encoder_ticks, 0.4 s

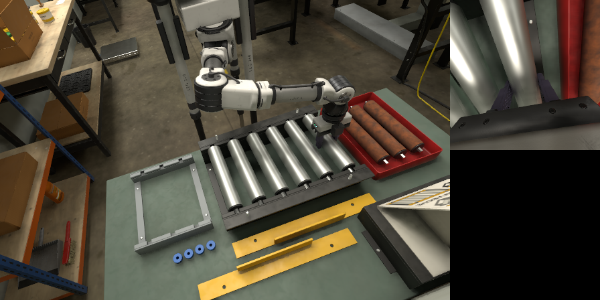R joints 23 102 -98 107 99 -79 82, 659 244 75, 0 0 -100, -1 100 0, 47. Torso joints 613. Base. Camera 1137 -170 768, -65 8 -76, 28 95 -15
2306,3206,934,3268,3175,1149,2985,47,613,0,0,2048

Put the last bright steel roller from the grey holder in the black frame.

2306,3205,933,3267,3175,1149,2985,62,613,0,0,2048
